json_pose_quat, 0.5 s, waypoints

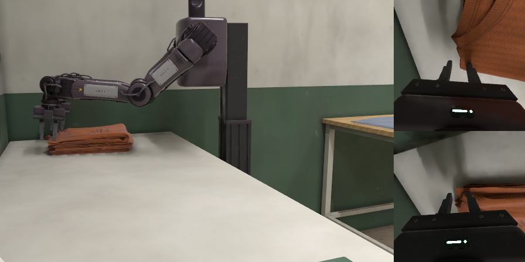R 681 -164 69, 11 1 -99, -99 -8 -11, 35. L 665 79 70, 12 1 -99, -99 -9 -12, 35. Base. Camera 307 1623 341, -15 -97 -16, -99 15 0
{"right": {"position": [0.681, -0.164, 0.069], "rotation": [0.043, -0.736, 0.675, -0.036], "gripper": 0.035}, "left": {"position": [0.665, 0.079, 0.070], "rotation": [0.044, -0.736, 0.674, -0.042], "gripper": 0.035}, "base": [0.000, 0.000, 0.000]}

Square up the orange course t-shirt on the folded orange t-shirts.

{"right": {"position": [0.691, -0.163, 0.071], "rotation": [0.065, -0.734, 0.673, -0.057], "gripper": 0.044}, "left": {"position": [0.675, 0.080, 0.073], "rotation": [0.064, -0.735, 0.673, -0.057], "gripper": 0.044}}
